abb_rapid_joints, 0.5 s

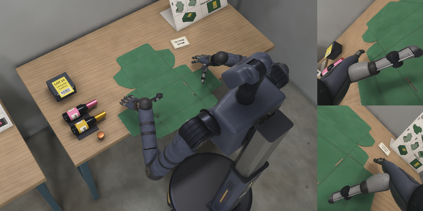R joints 17 46 -37 117 24 -76 48, 470 -234 819, -9 0 -100, 100 -2 -9, 96, tips 83 -26 93, 26 132 109, 5 152 103, -18 145 98, -39 124 85. L joints 7 27 -17 117 16 -83 25, 473 223 818, -9 1 -100, -100 3 9, 96, tips 122 -1 32, 27 -143 97, 5 -154 102, -18 -145 98, -39 -125 83. Torso joints 714. Base. Camera -336 769 2502, 39 -34 -86, -60 -80 4
T_ROB_R: MoveAbsJ [17.2,46.4,-37.2,117.3,24.1,-76.0,47.8], vmax, fine, tool0;
T_ROB_R: g_MoveTo 96.0;
T_ROB_R: Set_thumb [83.1,-26.3,93.3];
T_ROB_R: Set_index [25.6,132.4,108.7];
T_ROB_R: Set_middle [4.5,152.2,103.2];
T_ROB_R: Set_ring [-17.8,145.0,97.7];
T_ROB_R: Set_little [-38.6,123.7,84.8];
T_ROB_L: MoveAbsJ [6.6,27.2,-17.3,116.5,16.2,-83.0,24.6], vmax, fine, tool0;
T_ROB_L: g_MoveTo 96.0;
T_ROB_L: Set_thumb [121.6,-0.9,31.8];
T_ROB_L: Set_index [26.9,-143.0,96.7];
T_ROB_L: Set_middle [4.6,-153.5,102.2];
T_ROB_L: Set_ring [-17.7,-144.7,97.5];
T_ROB_L: Set_little [-39.2,-125.3,82.5];
Set_torso [713.8];
Set_base [0.0,0.0,0.0];

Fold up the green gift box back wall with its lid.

T_ROB_R: MoveAbsJ [20.0,52.1,-36.9,110.6,37.5,-58.5,30.4], vmax, fine, tool0;
T_ROB_R: Set_thumb [102.9,-19.9,74.1];
T_ROB_R: Set_index [26.3,138.8,102.4];
T_ROB_R: Set_middle [4.5,153.7,101.6];
T_ROB_R: Set_ring [-18.3,147.8,93.3];
T_ROB_R: Set_little [-38.4,123.5,85.2];
T_ROB_L: MoveAbsJ [-2.4,25.8,-24.3,130.4,8.8,-82.8,26.5], vmax, fine, tool0;
T_ROB_L: Set_thumb [121.5,-0.8,31.8];
T_ROB_L: Set_index [26.5,-143.7,96.2];
T_ROB_L: Set_ring [-17.8,-144.7,97.6];
T_ROB_L: Set_little [-39.2,-125.4,82.5];
